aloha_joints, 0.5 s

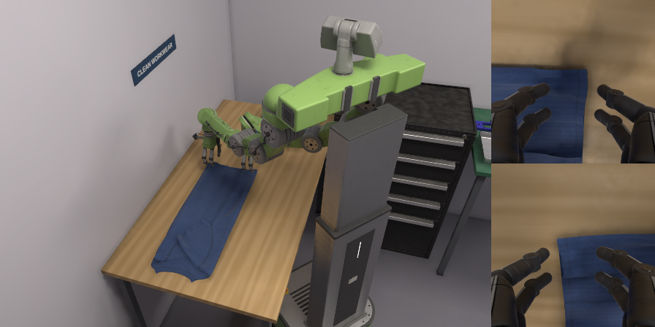R joints -37 19 26 55 136 125 41, 489 104 67, 0 0 -100, -67 74 0, 59, tips 19 -37 147, 18 38 147, -18 38 147, -18 -38 147. L joints 4 33 21 37 144 111 -88, 638 240 63, 0 0 -100, 67 -74 0, 59, tips 19 38 147, 18 -38 147, -18 -38 147, -18 38 147. Torso joints 767. Base. Camera -866 847 1344, 68 -36 -63, -50 -87 -4
[0.074, 0.583, 0.373, 0.638, 2.510, 1.937, -1.539, 0.47, 0.019, 0.038, 0.147, 0.018, -0.038, 0.147, -0.018, -0.038, 0.147, -0.018, 0.038, 0.147, -0.638, 0.338, 0.447, 0.964, 2.374, 2.181, 0.709, 0.47, 0.019, -0.037, 0.147, 0.018, 0.038, 0.147, -0.018, 0.038, 0.147, -0.018, -0.038, 0.147, 0.767, 0.000, 0.000, 0.000]

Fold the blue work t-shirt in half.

[0.077, 0.664, 0.269, 0.572, 2.546, 1.833, -1.490, 0.47, 0.019, 0.038, 0.147, 0.018, -0.038, 0.147, -0.018, -0.038, 0.147, -0.018, 0.038, 0.147, -0.627, 0.366, 0.372, 0.942, 2.467, 2.065, 0.760, 0.47, 0.019, -0.037, 0.147, 0.018, 0.038, 0.147, -0.018, 0.038, 0.147, -0.018, -0.038, 0.147, 0.767, 0.000, 0.000, 0.000]
